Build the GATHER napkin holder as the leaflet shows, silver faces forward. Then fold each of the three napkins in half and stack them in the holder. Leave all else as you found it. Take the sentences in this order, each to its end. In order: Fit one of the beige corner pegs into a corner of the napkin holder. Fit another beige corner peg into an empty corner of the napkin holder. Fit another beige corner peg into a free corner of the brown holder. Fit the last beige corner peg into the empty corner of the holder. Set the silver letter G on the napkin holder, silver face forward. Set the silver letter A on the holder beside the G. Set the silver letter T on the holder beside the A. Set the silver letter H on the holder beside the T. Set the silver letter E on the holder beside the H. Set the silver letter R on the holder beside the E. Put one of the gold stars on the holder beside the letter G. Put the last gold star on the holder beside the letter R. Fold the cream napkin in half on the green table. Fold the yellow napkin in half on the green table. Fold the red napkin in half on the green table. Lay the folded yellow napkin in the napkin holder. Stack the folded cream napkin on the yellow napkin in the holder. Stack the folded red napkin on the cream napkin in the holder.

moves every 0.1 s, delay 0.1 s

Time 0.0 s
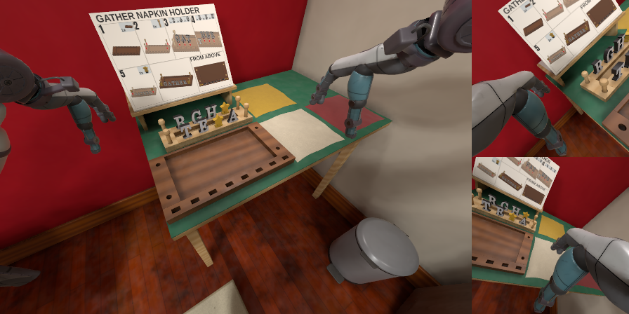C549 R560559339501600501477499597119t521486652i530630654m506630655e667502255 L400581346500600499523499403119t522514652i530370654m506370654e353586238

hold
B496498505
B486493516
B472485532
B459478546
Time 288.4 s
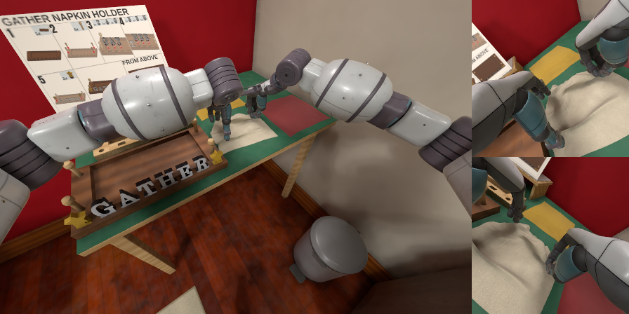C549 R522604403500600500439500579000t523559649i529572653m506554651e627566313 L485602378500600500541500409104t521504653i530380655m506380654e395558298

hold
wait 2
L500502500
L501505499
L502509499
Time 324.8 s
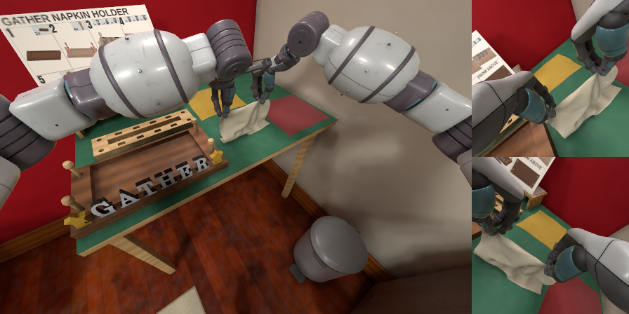C549 R526584401501600499439501579000t524552653i529570653m508563655e629558313 L489585377500600499539499408000t523446653i531428655m506435652e397547302

R497500506 L496501505
R498500505 L496501504
R497500503 L497500503
R498500502 L499500502
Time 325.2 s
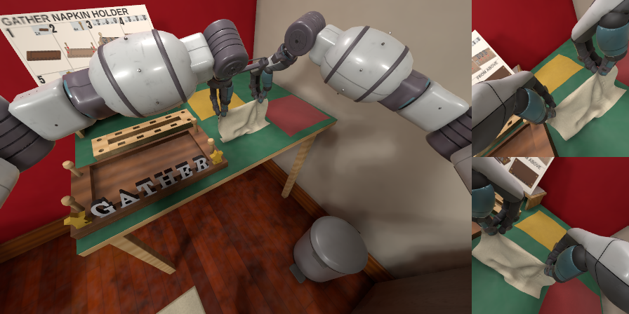C549 R525584403501600499439501579000t524552653i529570653m508563655e627558315 L488586379500600499539499408000t523446653i531428655m506435652e396547301

hold
hold
hold
hold
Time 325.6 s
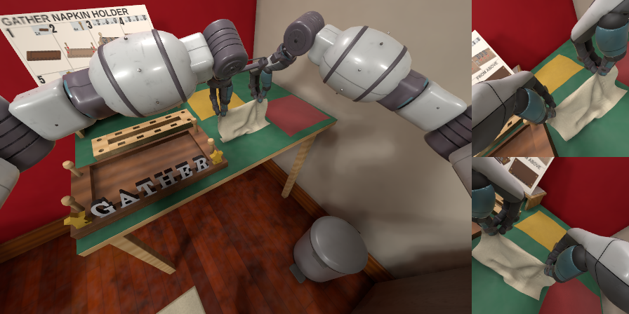C549 R524584403501600499439501579000t524552653i529570653m508563655e626558315 L488586380500600499539499408000t523446653i531428655m506435652e396547301

hold
R499498501 L499498501
R499496503 L498496503
R498495504 L497494504
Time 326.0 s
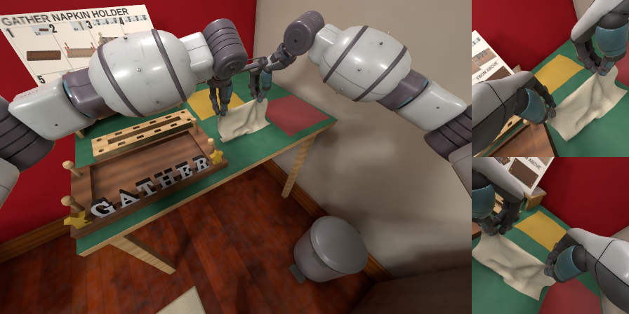C549 R524583404501600499439501579000t524552653i529570653m508563655e626558315 L487585380500600499539499408000t523446653i531428655m506435652e396547301

R497494504 L497494504
R496493504 L497493505
R497492505 L497492506
R497492506 L496491506
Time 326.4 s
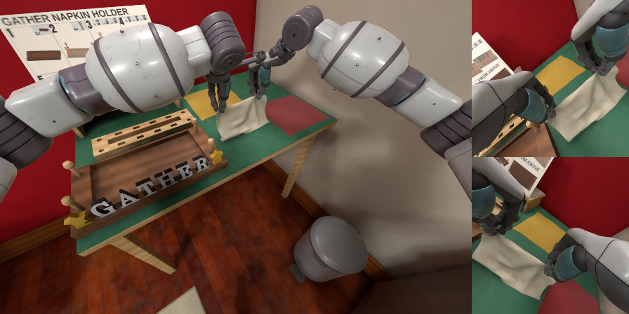C549 R523581405501600499439501579000t524552653i529570653m508563655e624558317 L486583382500600499539499408000t523446653i531428655m506435652e396546301

R496491506 L496491506
R495491507 L496491506
R495490507 L495491507e499491500
R495489508 L495490508
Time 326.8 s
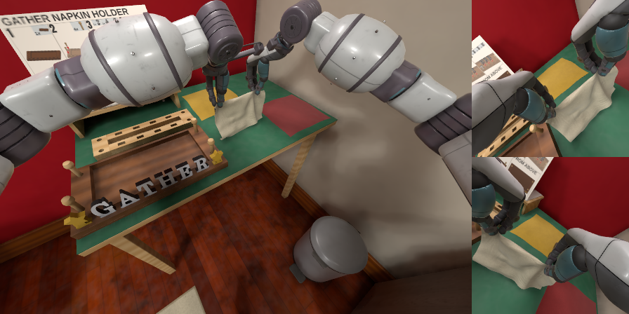C549 R521578408500600499439501579000t524552653i529570653m508563655e621556319 L485579384500600499539499408000t523446653i531428655m506435652e396544302

R494489509 L494489509
R493491510 L494490510
R493492511 L492491512
R492492512e489493508 L492492513
